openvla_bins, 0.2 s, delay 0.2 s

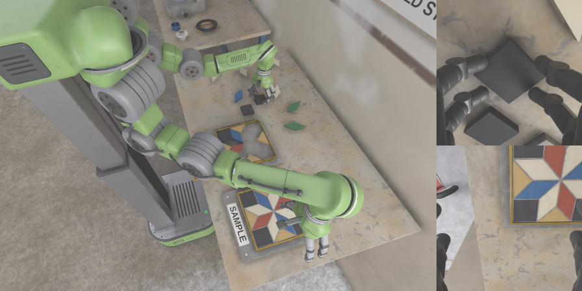R 228 228 643, 6 55 83, -29 -79 54, 126, tips 18 -74 147, 18 74 147, -18 74 147, -18 -74 147. L 208 -239 1151, 6 54 84, 84 42 -33, 44, tips 19 31 146, 18 -29 146, -18 -29 146, -18 29 146. Base. Camera 867, -6 -55 -83

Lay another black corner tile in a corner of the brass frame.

128 128 128 128 128 128 255 128 128 128 128 128 128 128 128 128 128 128 128 128 128 128 128 128 128 37 128 132 127 128 126 127 128 125 127 128 131 127 128 128 128
